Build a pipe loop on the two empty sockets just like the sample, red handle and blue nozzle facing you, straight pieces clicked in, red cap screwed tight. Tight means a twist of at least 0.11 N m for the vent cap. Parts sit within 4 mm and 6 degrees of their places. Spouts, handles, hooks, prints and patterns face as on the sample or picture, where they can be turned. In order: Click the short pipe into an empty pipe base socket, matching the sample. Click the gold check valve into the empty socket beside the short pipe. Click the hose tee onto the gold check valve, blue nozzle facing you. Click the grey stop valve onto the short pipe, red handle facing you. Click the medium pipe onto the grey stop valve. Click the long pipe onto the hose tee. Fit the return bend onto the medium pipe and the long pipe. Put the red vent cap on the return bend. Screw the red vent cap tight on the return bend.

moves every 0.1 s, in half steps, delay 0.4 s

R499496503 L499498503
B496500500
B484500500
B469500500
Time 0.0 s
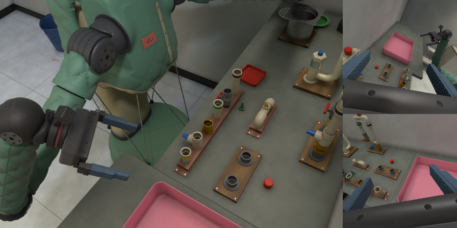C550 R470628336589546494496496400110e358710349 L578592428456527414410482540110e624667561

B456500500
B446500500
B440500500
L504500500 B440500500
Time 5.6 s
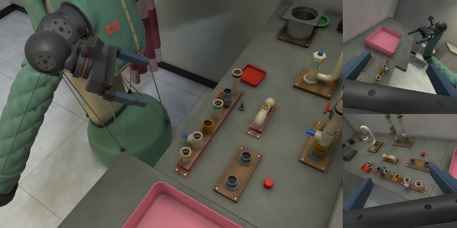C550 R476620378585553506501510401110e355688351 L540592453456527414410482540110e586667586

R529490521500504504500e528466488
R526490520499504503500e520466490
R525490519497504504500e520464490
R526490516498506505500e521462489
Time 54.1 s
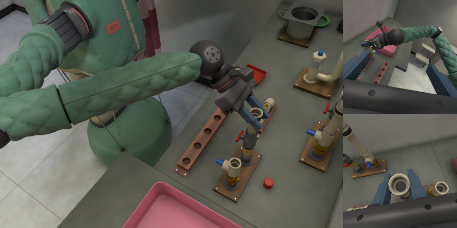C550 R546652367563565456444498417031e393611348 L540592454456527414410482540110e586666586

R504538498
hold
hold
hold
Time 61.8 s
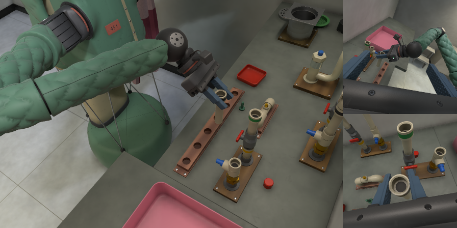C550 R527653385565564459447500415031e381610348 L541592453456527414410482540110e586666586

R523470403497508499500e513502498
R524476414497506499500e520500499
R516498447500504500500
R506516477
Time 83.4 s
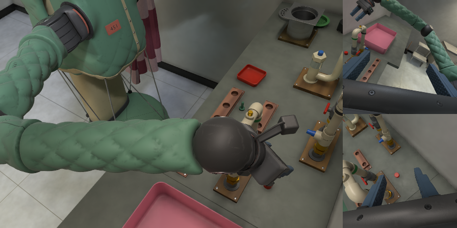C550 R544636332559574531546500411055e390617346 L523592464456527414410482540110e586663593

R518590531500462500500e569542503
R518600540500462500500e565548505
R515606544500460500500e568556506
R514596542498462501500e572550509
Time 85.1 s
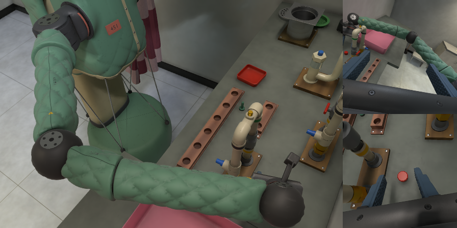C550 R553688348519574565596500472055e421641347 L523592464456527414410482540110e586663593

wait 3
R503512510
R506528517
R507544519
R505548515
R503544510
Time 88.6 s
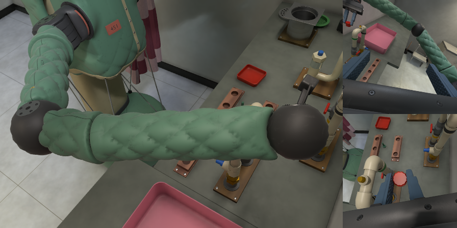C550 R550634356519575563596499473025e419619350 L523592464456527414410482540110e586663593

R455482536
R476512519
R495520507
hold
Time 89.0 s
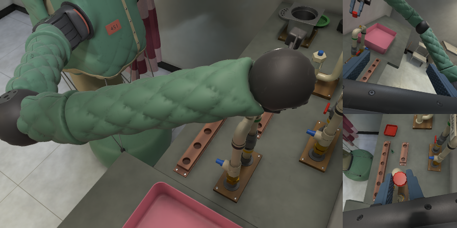C550 R541616363519577561596498472025e412610351 L524592465456527414410482540110e586663593

hold
hold
hold
hold
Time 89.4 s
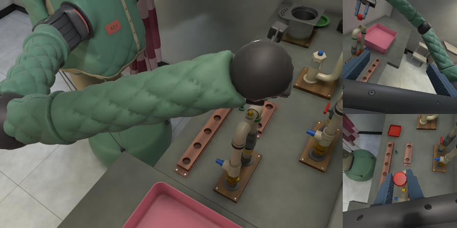C550 R537618367519577561596498472025e406611349 L524592464456527414410481540110e586663594

R496512493502500499500
R493528486504500500500
R489538483507500501500
R490536485
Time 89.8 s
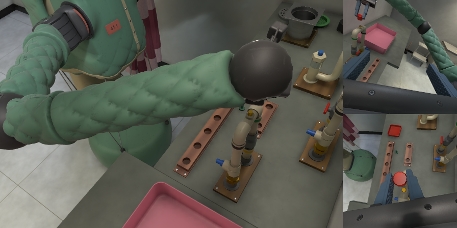C550 R537617367519577561596498472025e406611349 L523592464456527414410482540110e586663593

R493532490503500501500e505518497
R495522498
R497514504
R499512503
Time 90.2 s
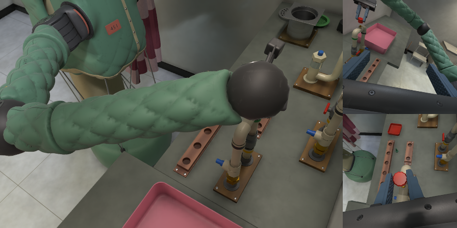C550 R536624364519575563596499472025e404615348 L523592464456527414410482540110e586663593

hold
hold
hold
hold
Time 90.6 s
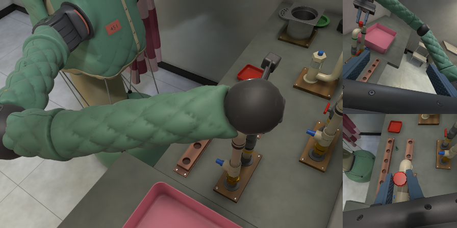C550 R535629363519574564596499472025e402617347 L523592464456527414410482540110e586663593

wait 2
R499498503500500500500
R499500503500500500523
hold
R497498504
hold
R499498503498500501500
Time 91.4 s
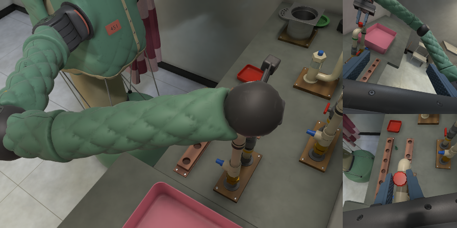C550 R535630363519574564596499472025e402618347 L523592464456527414410482540110e586663593

R499500503488500504500
R499500503477500507500
R499498503469500509500
R501500502464500509500
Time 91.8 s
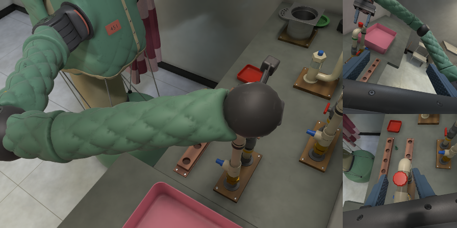C550 R535630363519574564596499472048e402618347 L523592464456527414410482540110e586663593

R499502498462500510500e530460516
R500500500463500512500
R497498499465500511500
R497500499464500509500
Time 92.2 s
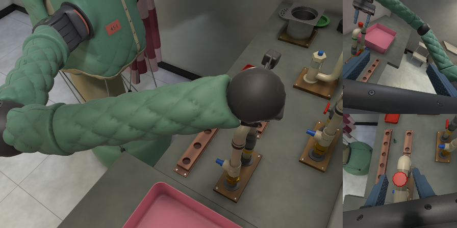C550 R535631363516583554596499472048e403614348 L523592464456527414410482540110e586663593

R499498498462500510500
R499498498465500511500
R497496499469500509500e530468519
R498498501474494506500
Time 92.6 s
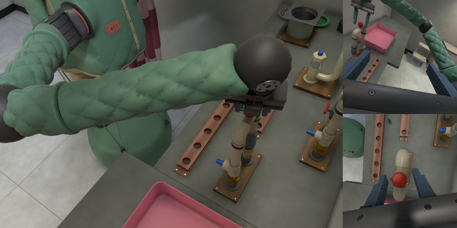C550 R535632362509595531596500473048e406606351 L523592464456527414410482540110e586663593

R498494501484464504500
R498496501494432501500
R498498501500414500500e518520495
R498498501500408500500
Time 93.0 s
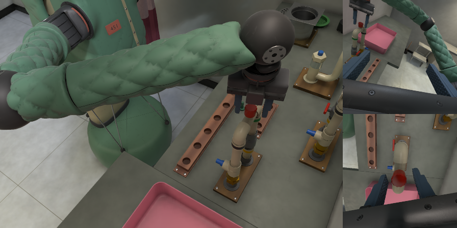C550 R535632361502600507596500473048e409599354 L524592464456527414410482540110e586663593

R498498501500410500500
R497496504500410500500e521520496
R497498504500408500500
R499496503500416500466
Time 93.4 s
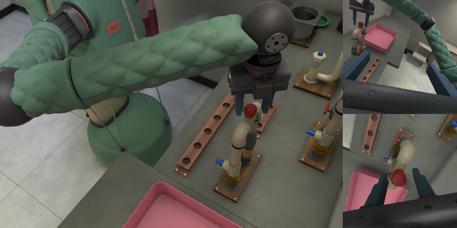C550 R535632361500600500599500513048e410599355 L524592465456527414410482540110e586663593

R498498501500444500500
R498498501
hold
hold
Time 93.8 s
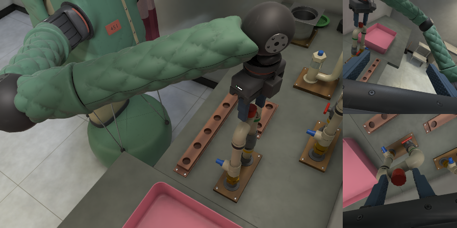C550 R535632361500600500571500570048e411603353 L524592464456527414410482540110e586663593

R499498503
hold
hold
hold
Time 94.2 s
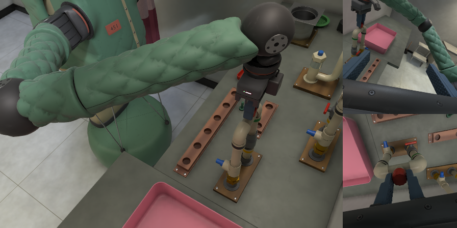C550 R535632361500600500552500585026e411604353 L524592464456527414410482540110e586663593

R499500503500544500500e512492505
R499500503500590500500
R499502503500614500500e509484509
R499502503500616500500
R499502503500616500500e513484509
R500502504500618500500
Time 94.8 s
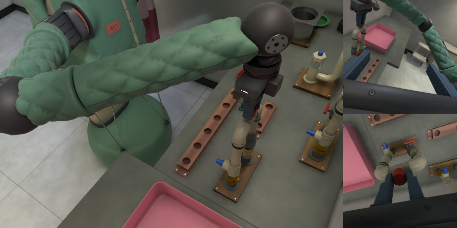C550 R535632361500600500568500573025e411603353 L523592464456527414410482540110e586663593

R500502504500614500500e512482510
R500502504500616500500
R500502504500618500500e510482511
R500502504500618500500
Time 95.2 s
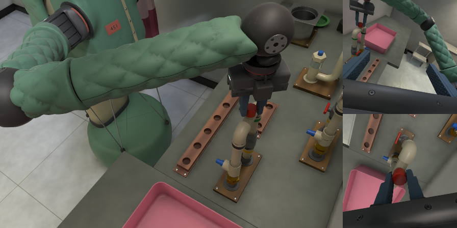C550 R535632361500600500600500500025e410599355 L523592464456527414410482540110e586663593

R500502504500614500500e511480512
R500502504499614498500
R502502504499618498500
R501502502499616498500e512478514
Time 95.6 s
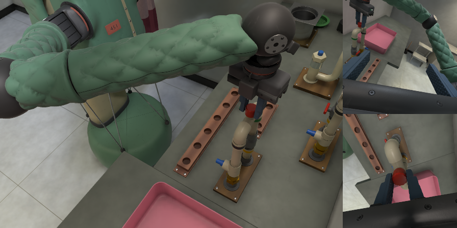C550 R535632361500600500568500426025e409595356 L523592464456527414410482540110e586663593

R501502502499614498500
R501502502499616498500
R501502502499616498500e513476516
R501502502499618498500
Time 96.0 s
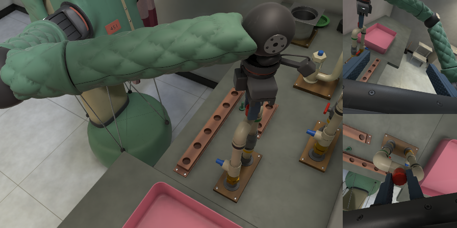C550 R535632361499600500493500400025e409590359 L523592465456527414410482540110e586663593

R501502502499616498500
R500502500499616498500e514472520
R498502501500616500500
R498502501500614500500
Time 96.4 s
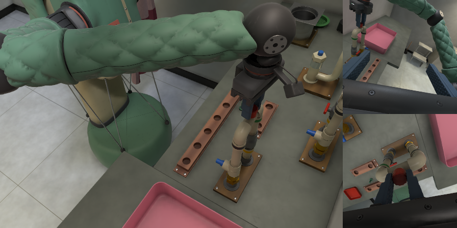C550 R535632361499600500422500437025e408584362 L524592465456527414410482540110e586663593

R498502501500618500500e517470525
R498502501500618500500
R498502501500614500500
R498500501500608500500
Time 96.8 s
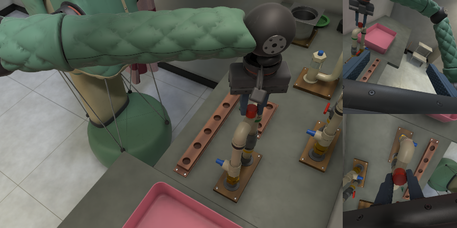C550 R535632361500600500401500513025e408577366 L524592465456527414410482540110e586663593

R496500502500570500500
hold
hold
hold
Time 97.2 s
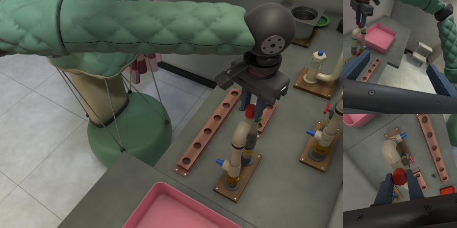C550 R535632361500600500442500581025e408569371 L524592465456527414410482540110e586663593

R498498501500500500519
R498498501500494500500e517524485
R496496502500456500500e514568453
R496496500500414500500
R496498497500392500500
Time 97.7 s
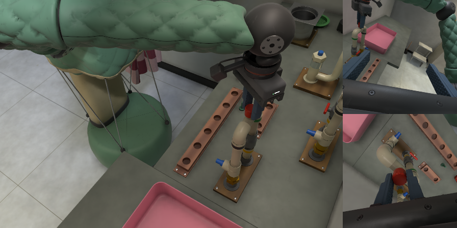C550 R535632361500600500461500592025e408567373 L524592465456527414410482540110e586663593

R498494501500390500500
R497496504500390500500
R497496504500388500500
R499498503500388500500e521536483
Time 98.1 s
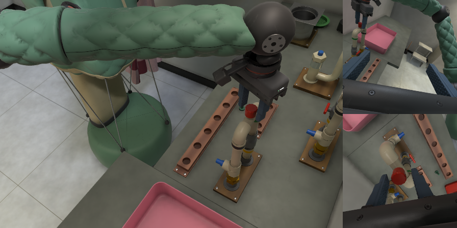C550 R535632361500600500436500576044e407576367 L524592465456527414410482540110e586663593

R498498501500388500500
R499498503500392500500
R498498501500392500500e518518495
R498498501500390500500
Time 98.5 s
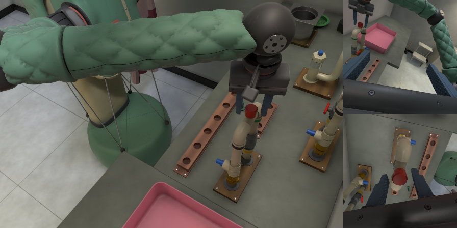C550 R535632361500600500400500508044e408583362 L523592465456527414410482540110e586663593

R499494503500390500500e517520494
R499498503500390500500
R498496501500388500500e518528491
R496500502500388500500
